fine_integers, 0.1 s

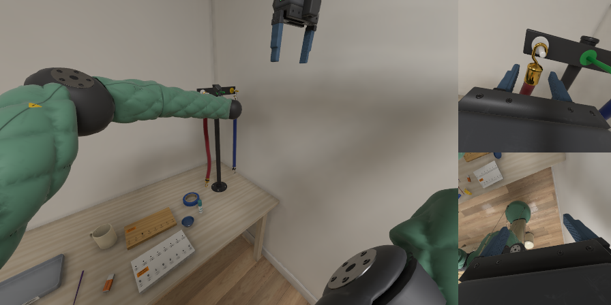R 445 -463 828, 0 0 -100, 0 -100 0, 110. L 907 -430 652, 99 10 1, 10 -99 0, 60. Camera 137 -60 789, 74 -49 -45, -56 -83 0
44543,-46320,82780,-31407,-11,27,11000,90672,-43007,65221,-21615,-1123,-21767,5973

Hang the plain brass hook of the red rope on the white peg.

44544,-46343,82786,-31415,-11,8,11000,90684,-43029,65232,-21616,-1125,-21771,6468
